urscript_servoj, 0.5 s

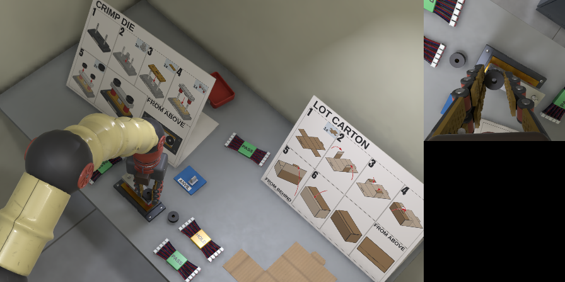R joints 11 21 38 85 0 36 166, 595 -108 870, 0 0 -100, -4 100 0, 28. Torso joints 243. Base. Camera -167 -394 2489, 51 9 -86, 27 -96 6
servoj([0.1920, 0.3711, 0.6668, 1.4753, 0.0019, 0.6273, 2.9038])
rq_move(202)
set_torso([0.243])
set_base([0.000, 0.000, 0.0000])

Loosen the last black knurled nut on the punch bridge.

servoj([0.1908, 0.3758, 0.6654, 1.4710, 0.0010, 0.6297, 2.9232])
rq_move(223)
